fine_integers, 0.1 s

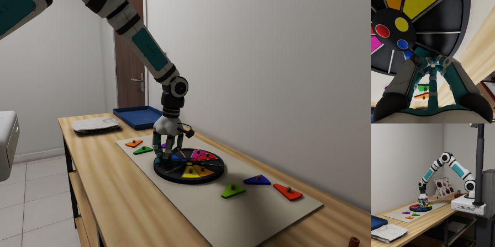R 583 44 47, -12 7 -99, -78 62 14, 8, tips 0 -12 147, 11 -4 148, 7 9 147, -7 9 147, -11 -4 147. Base. Camera 244 -625 386, 52 81 -28, 85 -53 3
58311,4409,4689,13345,-27546,-1759,767,0,-1235,14656,1126,-382,14754,696,918,14740,-703,928,14667,-1123,-377,14719,0,0,0

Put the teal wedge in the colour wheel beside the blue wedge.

58794,4120,4362,13418,-27690,-1417,0,0,-617,14336,131,-161,14247,183,130,14240,-291,342,14273,-126,-154,14151,-4,-4,-2
